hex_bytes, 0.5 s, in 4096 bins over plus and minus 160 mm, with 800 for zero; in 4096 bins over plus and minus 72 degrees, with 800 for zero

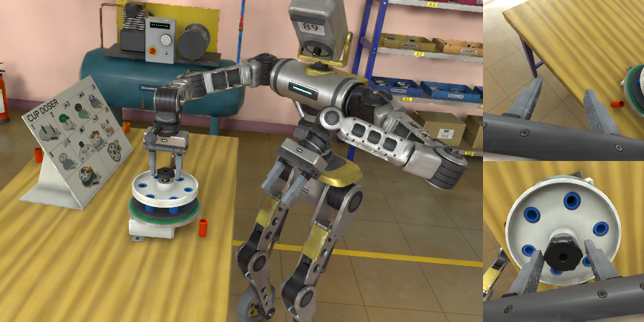R -153 595 1111, 0 100 0, -99 0 11, 59. L 130 519 919, -53 74 -41, -61 0 79, 60. Base. Camera 761, 4 44 90, 100 -9 0

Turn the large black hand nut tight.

8008048047FD7FE16C77080080080080080080073A800800800
